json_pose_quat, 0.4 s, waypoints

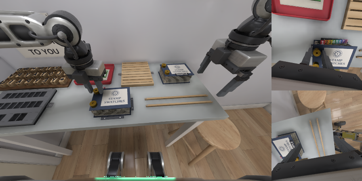R 361 -270 122, 0 0 -100, -100 -7 0, 110. L 360 159 72, 0 0 -100, -9 -100 0, 32. Base. Head 0 49. Camera 118 0 343, 66 0 -75, 0 -100 0
{"right": {"position": [0.361, -0.270, 0.122], "rotation": [0.000, 0.733, -0.681, 0.001], "gripper": 0.110}, "left": {"position": [0.360, 0.159, 0.072], "rotation": [0.001, -0.999, 0.043, 0.000], "gripper": 0.032}, "base": [0.000, 0.000, 0.000], "head": [-0.001, 0.848]}

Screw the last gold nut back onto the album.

{"right": {"rotation": [-0.003, 0.730, -0.683, 0.002]}, "left": {"position": [0.360, 0.159, 0.071], "rotation": [0.001, -0.923, -0.384, 0.000]}, "base": [0.000, 0.000, -0.001], "head": [-0.004, 0.847]}
